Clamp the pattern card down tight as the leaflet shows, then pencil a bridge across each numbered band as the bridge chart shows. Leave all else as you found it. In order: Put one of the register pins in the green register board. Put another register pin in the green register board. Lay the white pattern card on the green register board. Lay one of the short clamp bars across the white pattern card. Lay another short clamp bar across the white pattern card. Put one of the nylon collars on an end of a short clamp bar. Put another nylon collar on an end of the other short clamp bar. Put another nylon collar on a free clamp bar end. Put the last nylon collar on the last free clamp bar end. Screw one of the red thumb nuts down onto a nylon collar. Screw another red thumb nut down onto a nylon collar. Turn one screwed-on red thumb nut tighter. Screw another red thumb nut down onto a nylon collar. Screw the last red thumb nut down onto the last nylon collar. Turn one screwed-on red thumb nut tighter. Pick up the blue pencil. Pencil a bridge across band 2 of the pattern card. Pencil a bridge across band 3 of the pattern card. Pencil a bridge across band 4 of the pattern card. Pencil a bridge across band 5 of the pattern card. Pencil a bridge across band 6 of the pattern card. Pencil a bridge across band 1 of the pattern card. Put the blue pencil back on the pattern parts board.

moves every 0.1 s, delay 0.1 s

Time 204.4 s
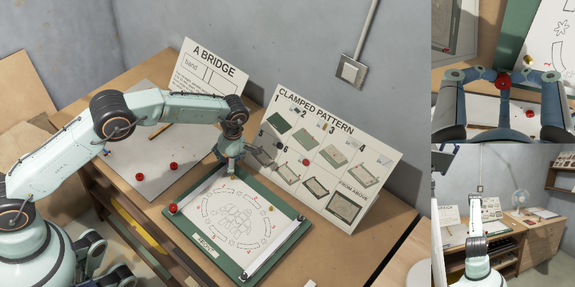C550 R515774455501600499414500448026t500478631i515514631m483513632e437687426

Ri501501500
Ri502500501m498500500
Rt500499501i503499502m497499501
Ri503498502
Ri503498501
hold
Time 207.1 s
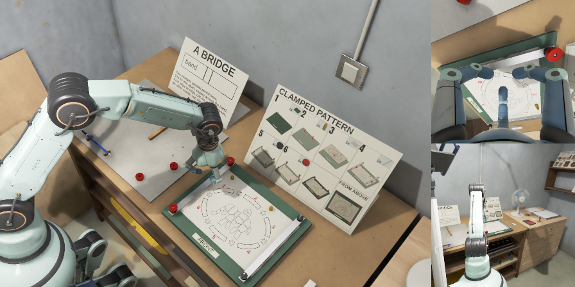C550 R495763435501600501599499514035t500474632i522513633m478513633e417663416

R485500485500454500500
R485501486500456500500
R486501485499456500500
R486502485499455500500
R485502486500454500500
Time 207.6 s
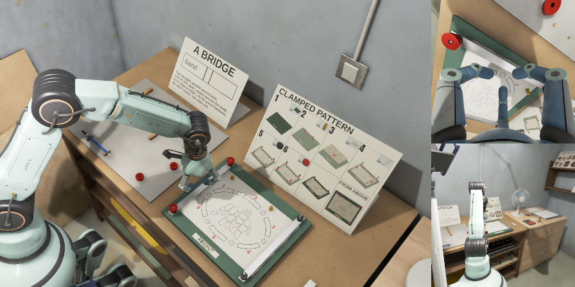C550 R487763427501600501555499583035t500474632i522513633m478513633e411658413

R485502486500455501500
R486502485500455500500
R486503485500455500500
R485502486499455500500
R485502486499456500500
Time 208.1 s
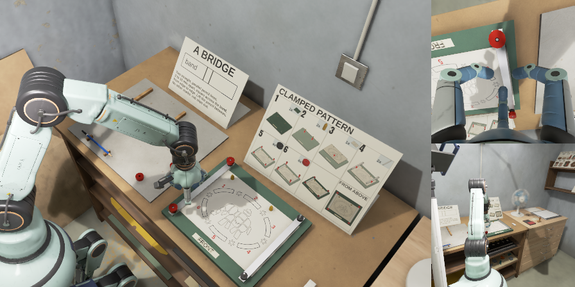C550 R479765419500600501474499597035t500474632i522513633m478513633e406654410

R485502486500456500500
R486502485500455500500
R487503487500457500500
R489504490500461500500
R493506493499468500500
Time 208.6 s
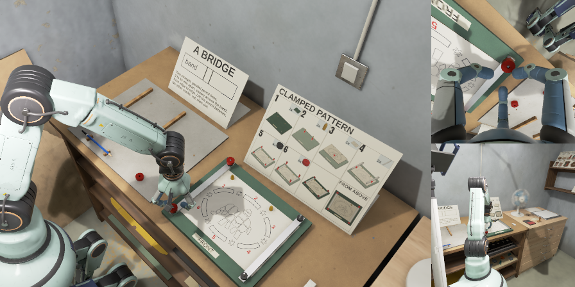C550 R471766412500600500412500547035t500474632i522513633m478513633e401652408

R497506497499478500500
R500505499500487500500
hold
R500501500500499500500
hold
